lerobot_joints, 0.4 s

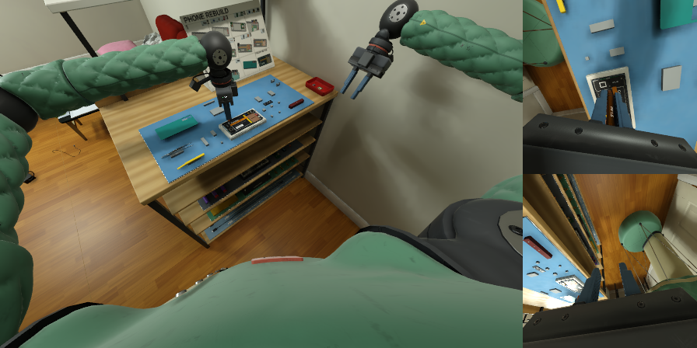R joints 75 79 -69 111 -61 92 -81, 614 -455 157, -21 45 -87, -91 -41 0, 34. L joints 86 28 -86 109 87 -93 170, 690 -31 87, 0 0 -100, 100 -1 0, 12. Torso joints 582. Base. Camera 131 -22 509, 54 -13 -83, -24 -97 0
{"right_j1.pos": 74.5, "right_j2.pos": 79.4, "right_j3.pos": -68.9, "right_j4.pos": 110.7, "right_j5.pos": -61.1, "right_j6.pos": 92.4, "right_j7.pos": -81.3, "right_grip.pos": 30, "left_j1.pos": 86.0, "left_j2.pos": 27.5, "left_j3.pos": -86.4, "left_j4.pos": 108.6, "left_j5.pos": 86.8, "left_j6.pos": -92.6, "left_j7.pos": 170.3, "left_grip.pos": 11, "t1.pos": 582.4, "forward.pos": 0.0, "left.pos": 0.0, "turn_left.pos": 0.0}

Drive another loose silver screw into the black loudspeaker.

{"right_j1.pos": 74.6, "right_j2.pos": 79.3, "right_j3.pos": -68.8, "right_j4.pos": 110.6, "right_j5.pos": -61.0, "right_j6.pos": 92.5, "right_j7.pos": -81.2, "right_grip.pos": 30, "left_j1.pos": 86.4, "left_j2.pos": 27.4, "left_j3.pos": -87.3, "left_j4.pos": 108.6, "left_j5.pos": 86.8, "left_j6.pos": -91.9, "left_j7.pos": 140.7, "left_grip.pos": 0, "t1.pos": 580.6, "forward.pos": 0.0, "left.pos": 0.0, "turn_left.pos": 0.0}
